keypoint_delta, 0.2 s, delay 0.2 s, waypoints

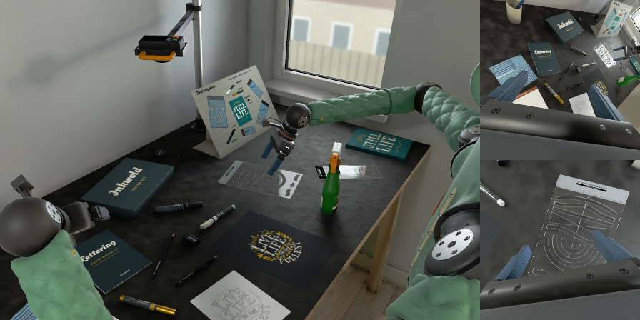R 111 796 1361, -47 88 -7, -14 0 99, 110. L -315 537 669, -4 62 79, 92 -28 27, 110. Base. Camera 882, 1 50 87, 100 -1 0

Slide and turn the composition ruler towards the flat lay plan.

R492560506500500500500500500 L500500500500500501500500500 B500500500
